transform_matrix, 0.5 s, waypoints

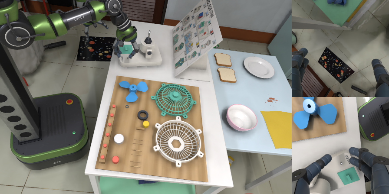R 479 -158 920, -2 1 -100, -88 47 3, 36, tips 0 -27 145, 12 26 147, -12 26 147. L 420 307 720, 37 11 -92, -89 -25 -39, 126, tips 0 75 145, 12 -74 147, -12 -74 147. Base. Camera 258 -885 1578, 28 55 -79, 94 -32 11
right matrix: -0.475 -0.880 -0.024 0.479 -0.880 0.475 0.011 -0.158 0.002 0.026 -1.000 0.920; gripper: 0.036; thumb: 0.000 -0.027 0.145; index: 0.012 0.026 0.147; middle: -0.012 0.026 0.147
left matrix: 0.269 -0.889 0.371 0.420 -0.963 -0.248 0.106 0.307 -0.002 -0.385 -0.923 0.720; gripper: 0.126; thumb: 0.000 0.075 0.145; index: 0.012 -0.074 0.147; middle: -0.012 -0.074 0.147
base: 0.000 0.000 0.000

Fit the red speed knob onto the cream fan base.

right matrix: -0.907 -0.420 -0.029 0.417 -0.421 0.907 0.030 -0.342 0.014 0.039 -0.999 0.922; gripper: 0.035
left matrix: 0.270 -0.889 0.371 0.420 -0.963 -0.247 0.108 0.307 -0.004 -0.386 -0.922 0.720
